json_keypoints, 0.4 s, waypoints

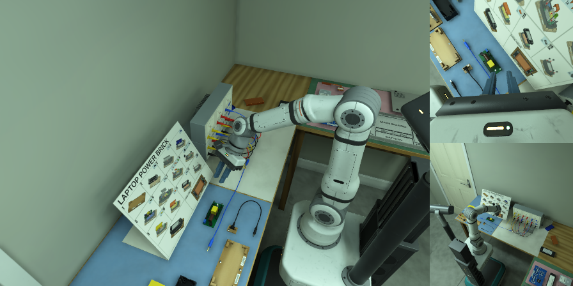R 462 19 136, 27 42 -87, 84 -54 0, 23. Base. Camera 225 673 965, 27 -68 -68, -94 -35 -1
{"arm": {"points": [429.4, -30.9, 240.2, 444.2, 30.9, 136.2, 480.1, 7.9, 136.4]}, "base": [0.0, 0.0, 0.000]}

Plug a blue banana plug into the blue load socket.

{"arm": {"points": [421.6, 116.9, 195.1, 406.9, 179.1, 91.4, 449.3, 174.4, 91.3]}, "base": [-0.1, 0.0, 0.000]}
